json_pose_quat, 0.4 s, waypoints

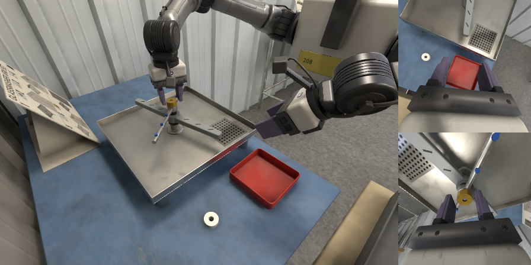R 631 -206 201, 0 0 -100, 96 -28 0, 42. L 552 87 233, 18 -68 -71, -97 -26 0, 60. Camera 895 267 506, -47 -60 -64, -77 63 -3
{"right": {"position": [0.631, -0.206, 0.201], "rotation": [0.002, 0.801, 0.599, 0.001], "gripper": 0.042}, "left": {"position": [0.552, 0.087, 0.233], "rotation": [0.232, 0.733, -0.563, 0.303], "gripper": 0.060}}

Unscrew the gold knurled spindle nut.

{"right": {"position": [0.631, -0.207, 0.190], "rotation": [0.002, 0.844, 0.536, 0.001]}}
